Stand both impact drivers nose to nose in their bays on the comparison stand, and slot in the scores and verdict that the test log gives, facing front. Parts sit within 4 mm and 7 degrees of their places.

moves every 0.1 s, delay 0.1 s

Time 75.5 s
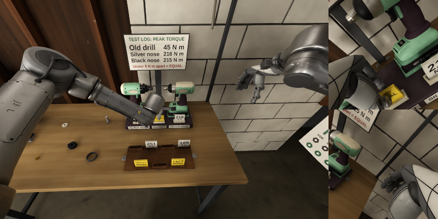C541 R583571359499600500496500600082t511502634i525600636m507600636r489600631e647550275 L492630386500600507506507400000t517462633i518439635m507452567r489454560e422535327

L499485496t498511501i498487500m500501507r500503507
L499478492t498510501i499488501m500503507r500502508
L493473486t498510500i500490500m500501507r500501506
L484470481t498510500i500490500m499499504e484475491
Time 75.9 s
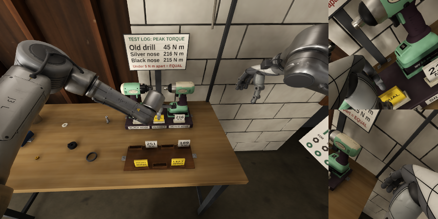C541 R583571359499600500496500600082t511502634i525600636m507600636r489600631e647550275 L492625385500600507506507400017t515473634i516426635m507453574r489457567e422530326

L471472476499500500500t499509500i500491500m499499504r500500502e473473486
L458473475498500500500m500500503e460474480
L449475475497501500500e453477475
L445476476497501500500e451477470
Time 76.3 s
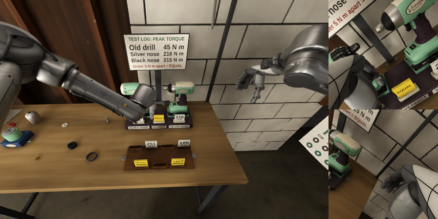C541 R583571359499600500496500600082t511502634i525600636m507600636r489600631e647550275 L481614376500600506506506400034t513484634i516415635m506453579r489457571e410519320

L444476476497500500500e452479466
L444476476497500500500e453480461
L446476476
L448477477497501501500
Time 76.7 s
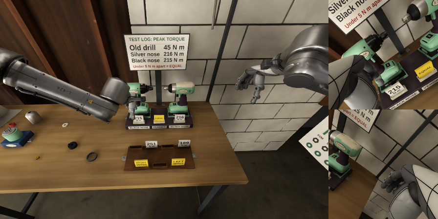C541 R584571359499600500496500600082t511502634i525600636m507600636r489600631e647550275 L460604367500600503505503400035t513485634i516414635m507453580r489457571e389511305

L456481481
L469487486498500500500
L482493492
L492497497
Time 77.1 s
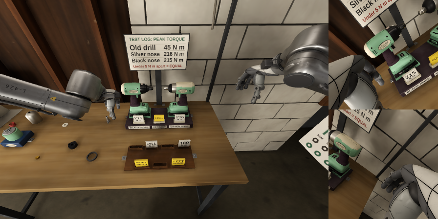C540 R584571359499600500496500600082t511502634i525600636m507600636r489600631e648550276 L443596359500600501504501400035t513485634i516414635m507453580r489457571e375507290

L498499499e503496501
hold
hold
hold
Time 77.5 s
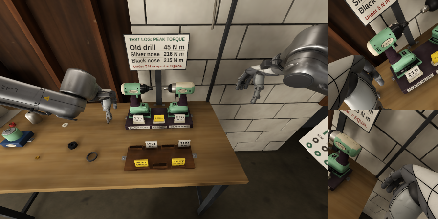C541 R584571359499600500496500600082t511502634i525600636m507600636r489600631e647550275 L441596358500600500505500400035t513485634i516414635m507453580r489457571e374506287

hold
hold
hold
hold
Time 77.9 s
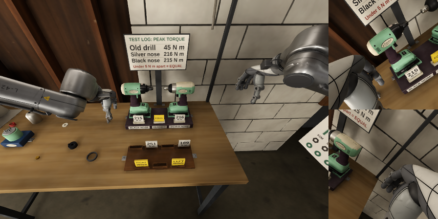C540 R584571359499600500496500600082t511502634i525600636m507600636r489600631e647550275 L441596358500600500505500400035t513485634i516414635m507453580r489457571e374506288

hold
hold
hold
hold
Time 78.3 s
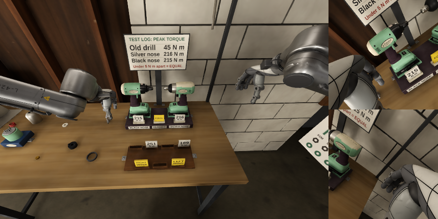C540 R584571359499600500496500600082t511502634i525600636m507600636r489600631e647550275 L441596358500600500505500400035t513485634i516414635m507453580r489457571e374506288

hold
hold
hold
hold
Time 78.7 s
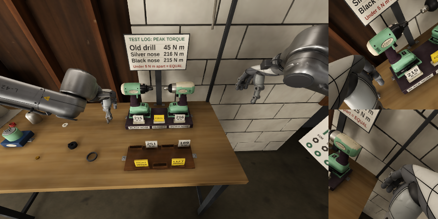C540 R584571359499600500496500600082t511502634i525600636m507600636r489600631e647550275 L441596358500600500505500400035t513485634i516414635m507453580r489457571e374506288

done
